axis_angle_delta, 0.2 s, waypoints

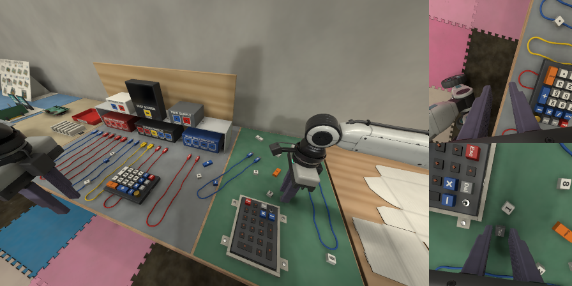R 385 -287 37, 0 0 -100, 91 -41 0, 28. L 398 336 126, 0 0 -100, 100 -9 0, 29. Base. Head -8 39. Camera 155 -12 477, 77 -11 -63, -14 -99 0

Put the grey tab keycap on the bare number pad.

right position: -0.1 0.0 -0.1; rotation: -0.98 0.10 -0.15 0.4
left position: 0.0 0.0 0.0
base: 0.0 0.0 0.0
